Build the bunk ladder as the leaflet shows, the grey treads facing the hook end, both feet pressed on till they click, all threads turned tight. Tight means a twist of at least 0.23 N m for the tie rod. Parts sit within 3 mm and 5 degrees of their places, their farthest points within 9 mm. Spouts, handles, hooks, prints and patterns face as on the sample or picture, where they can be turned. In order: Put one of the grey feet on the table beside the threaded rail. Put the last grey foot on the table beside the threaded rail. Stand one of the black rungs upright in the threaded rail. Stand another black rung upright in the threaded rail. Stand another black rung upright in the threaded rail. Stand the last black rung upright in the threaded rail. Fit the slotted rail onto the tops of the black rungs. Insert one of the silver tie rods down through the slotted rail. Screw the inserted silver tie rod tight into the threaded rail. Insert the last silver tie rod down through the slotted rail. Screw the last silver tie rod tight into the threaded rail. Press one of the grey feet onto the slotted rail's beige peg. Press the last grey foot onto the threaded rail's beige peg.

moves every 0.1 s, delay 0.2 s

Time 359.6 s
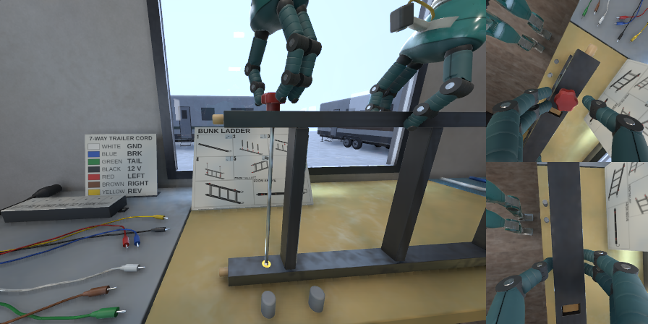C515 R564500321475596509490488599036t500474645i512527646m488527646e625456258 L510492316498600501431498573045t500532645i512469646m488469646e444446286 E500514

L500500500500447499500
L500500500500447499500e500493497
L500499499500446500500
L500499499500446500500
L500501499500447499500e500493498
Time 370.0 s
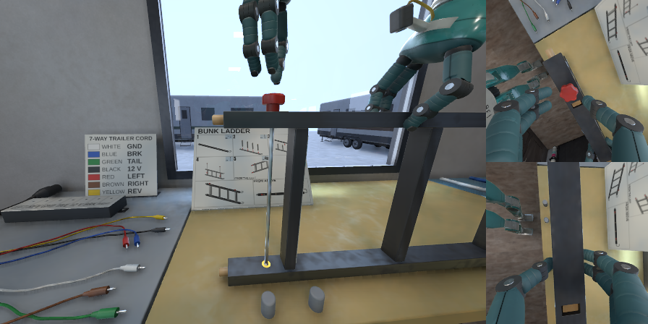C515 R564500321475596509491488599036t500474645i512527646m488527646e625456258 L508482316499600502539498592045t500532645i512470647m488469646e439442284 E500514

L452502485504484494500t500501500i500499500m500500501e439502487
L455507484504484494500
L458513483504484494500m500499500
L464523484503484494500
L472531485503484494500
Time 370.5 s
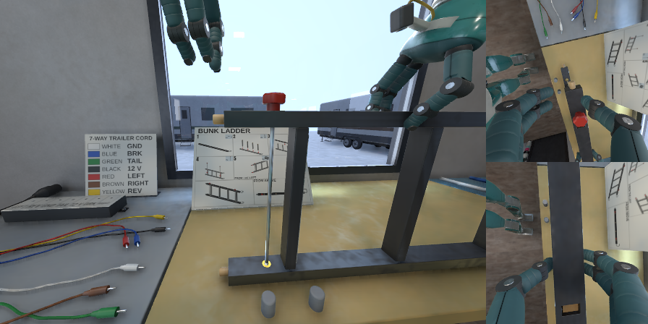C515 R564500321475596509491488599036t500474645i512527646m488527646e625456258 L484483307508599513509486599043t500531645i512471647m488470647e407443276 E500514

L487538488503484493500
L502541491502484493500e486515495
L513543494502484493500
L520543496502484492500
L524544497502485491500
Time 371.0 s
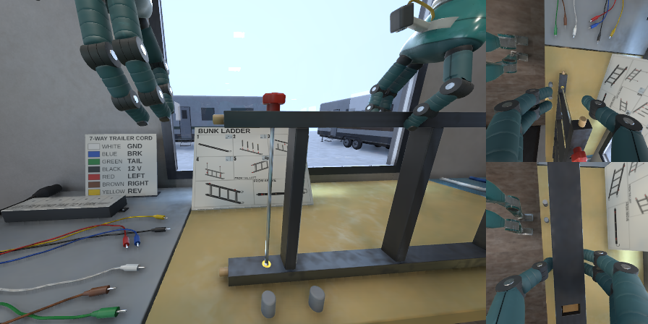C515 R564501321475596509491488599036t500474645i512527646m488527646e625456258 L476502301515596523477481596044t500531645i512470647m488470646e395452271 E500514

L525543498502485491500
L526543498501485491500
L527543498501486491500
L526543499501486491500
L526543499501485490500
